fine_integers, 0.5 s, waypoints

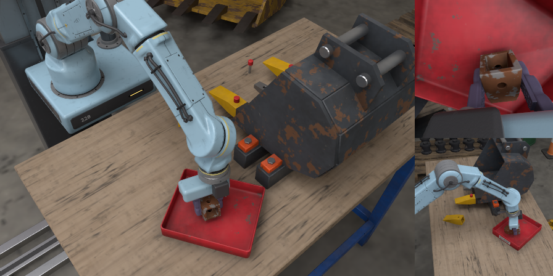R 707 31 28, 19 -6 -98, -30 -95 0, 40. Camera 1068 -290 803, -51 42 -75, 63 77 0
70694,3064,2840,30556,-4726,3115,3988

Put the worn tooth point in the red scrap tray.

70688,2977,2293,30554,-4733,3133,5610
